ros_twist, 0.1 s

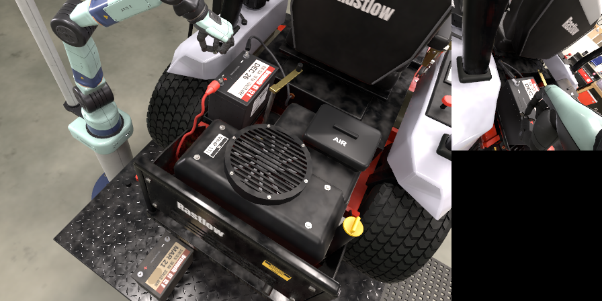R 496 128 1350, 0 -1 -100, 78 62 -1, 2, tips 18 33 107, 18 56 108, 6 45 62, -11 42 56, -22 42 51. Camera 859 -480 1929, -23 50 -83, 84 54 9

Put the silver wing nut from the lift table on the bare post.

twist: {linear: {x: 0.070, y: 0.165, z: -0.019}, angular: {x: -0.03, y: -0.01, z: 0.26}}
gripper: {position: 0.000}
thumb: {thumb_x: 0.000, thumb_y: 0.000, thumb_z: 0.000}
index: {index_x: 0.000, index_y: 0.000, index_z: 0.000}
middle: {middle_x: 0.000, middle_y: 0.000, middle_z: 0.000}
ring: {ring_x: 0.000, ring_y: 0.000, ring_z: 0.000}
little: {little_x: 0.000, little_y: 0.000, little_z: 0.000}
